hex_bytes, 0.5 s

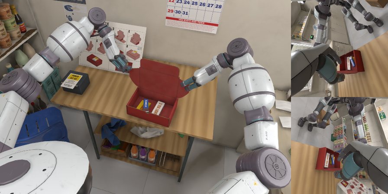R 226 680 741, -32 82 47, -81 2 -59, 40, tips 21 27 154, 30 88 155, 6 88 155. L -88 672 867, 58 81 13, -18 -3 98, 40, tips 21 -28 153, 30 -89 154, 6 -88 155. Base. Camera 1720, 1 72 69, 100 -2 0

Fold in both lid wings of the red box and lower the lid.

7A3816A72806809814A958008008008008008008008008007BC7ECA6D7FE81D7E5A93800800800800800800800800800800800800
